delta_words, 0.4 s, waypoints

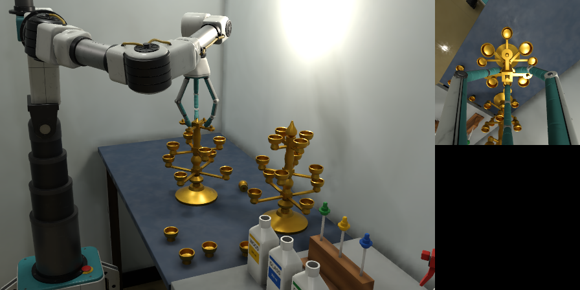R -54 461 1418, 2 100 0, 82 -1 57, 44, tips 0 -27 199, 24 14 199, -27 16 200. Base. Camera 719, 1 35 94, 100 -2 0

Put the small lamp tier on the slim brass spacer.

R right 5 up 38 near 11 tipaway 0 open 8t500494500i505503500m498501500 B500501500
